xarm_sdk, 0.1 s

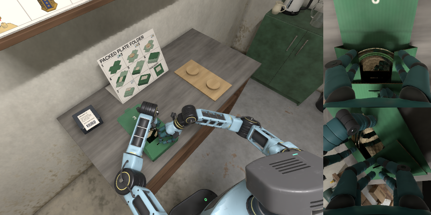R 483 49 875, 14 56 -81, -42 -71 -56, 2, tips 18 -11 131, 19 7 130, -19 11 131, -19 -11 131. L 577 82 861, 10 2 -99, 19 -98 0, 90, tips 19 53 131, 19 -52 131, -19 -53 131, -19 53 131. Base. Camera 146 249 1745, 48 -28 -83, -51 -86 0
right.set_servo_cartesian([483.0, 48.6, 875.0, -145.3, 7.9, -24.9])
right.set_gripper_position(12)
right.move_thumb(18.2, -10.7, 131.1)
right.move_index(18.6, 7.1, 129.6)
right.move_middle(-18.6, 11.2, 131.3)
right.move_ring(-18.6, -11.5, 131.2)
left.set_servo_cartesian([577.1, 82.2, 860.9, -179.8, -6.1, 11.0])
left.set_gripper_position(682)
left.move_thumb(18.6, 53.3, 131.3)
left.move_index(18.6, -52.5, 131.3)
left.move_middle(-18.6, -52.9, 131.3)
left.move_ring(-18.6, 53.4, 131.0)
base.move(0.0, 0.0, 0.0)

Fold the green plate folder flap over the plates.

right.set_servo_cartesian([482.6, 48.2, 871.4, -145.2, 8.1, -24.8])
right.set_gripper_position(79)
right.move_index(18.6, 15.6, 132.6)
right.move_middle(-18.6, 11.1, 131.3)
right.move_ring(-18.6, -11.4, 131.2)
left.set_servo_cartesian([577.1, 83.2, 856.5, -179.8, -6.2, 11.0])
left.set_gripper_position(684)
left.move_thumb(18.6, 53.5, 131.2)
left.move_index(18.6, -52.7, 131.2)
left.move_middle(-18.6, -51.5, 130.9)
left.move_ring(-18.6, 49.0, 132.0)
base.move(0.0, -0.1, 0.0)
